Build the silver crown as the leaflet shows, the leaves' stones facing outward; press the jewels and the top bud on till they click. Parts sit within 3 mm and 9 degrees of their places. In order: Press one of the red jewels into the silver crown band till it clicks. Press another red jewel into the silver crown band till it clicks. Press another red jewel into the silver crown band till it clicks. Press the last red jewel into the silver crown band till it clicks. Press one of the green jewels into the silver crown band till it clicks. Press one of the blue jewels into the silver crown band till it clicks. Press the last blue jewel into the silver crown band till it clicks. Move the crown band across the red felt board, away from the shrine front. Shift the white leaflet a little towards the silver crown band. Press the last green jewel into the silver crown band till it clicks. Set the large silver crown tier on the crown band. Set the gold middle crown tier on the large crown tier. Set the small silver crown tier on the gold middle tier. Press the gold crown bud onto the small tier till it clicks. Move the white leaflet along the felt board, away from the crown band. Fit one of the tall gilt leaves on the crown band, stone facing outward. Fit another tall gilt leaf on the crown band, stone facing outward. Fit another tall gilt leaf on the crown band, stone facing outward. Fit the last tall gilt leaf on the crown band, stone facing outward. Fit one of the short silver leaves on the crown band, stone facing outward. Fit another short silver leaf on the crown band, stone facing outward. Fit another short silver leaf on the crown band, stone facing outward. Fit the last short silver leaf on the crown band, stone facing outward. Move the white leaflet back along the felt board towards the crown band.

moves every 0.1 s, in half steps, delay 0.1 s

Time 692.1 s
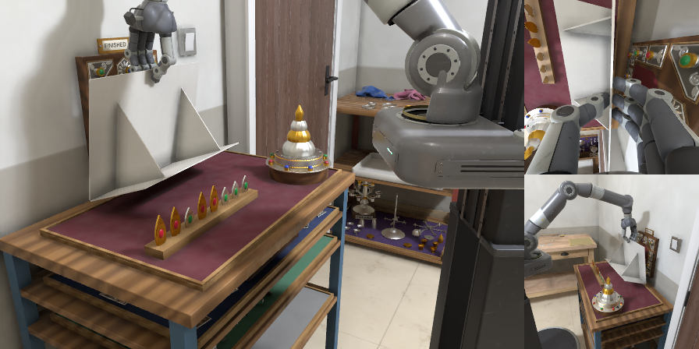C519 R427538551486599508414484548000t500487675i530508678m500509677r470510678e523452499

R471502449
R473512453
R478524458
R488530475
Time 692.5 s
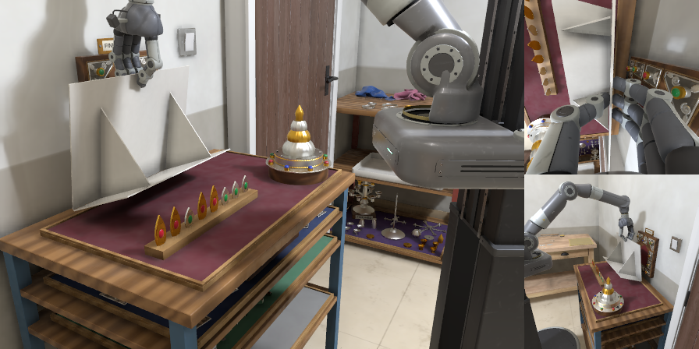C519 R421540540486599508414484549000t500487675i530508678m500509677r470510678e520453495

R496530491500500500500
R500516500
hold
hold
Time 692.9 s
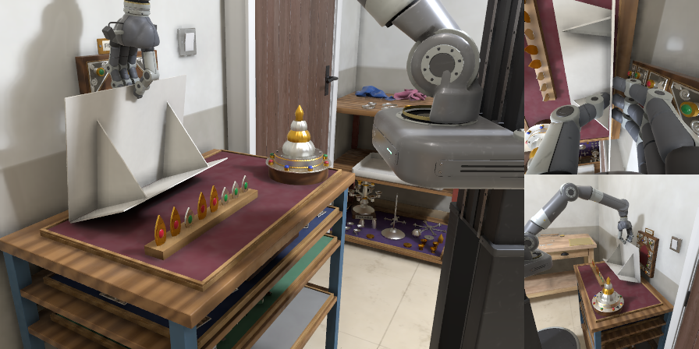C519 R420545538486599508415484549000t500487675i530508678m500509677r470510678e518454494

hold
hold
R511510495
R523520487501500502500
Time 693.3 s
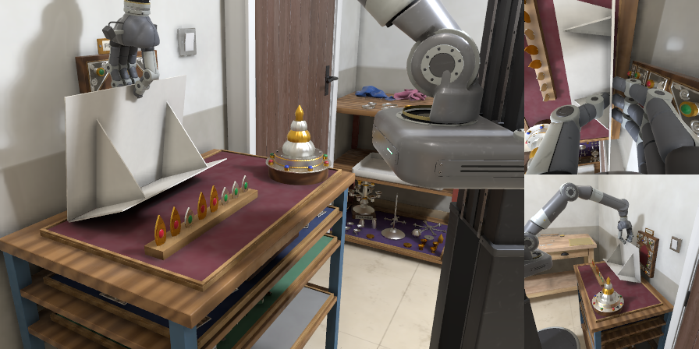C519 R420545538486599508414484549000t500487675i530508678m500509677r470510678e518454494

R534516479503500505500
R542516476503500505500
R541520474504500505500
R541522474504500503500
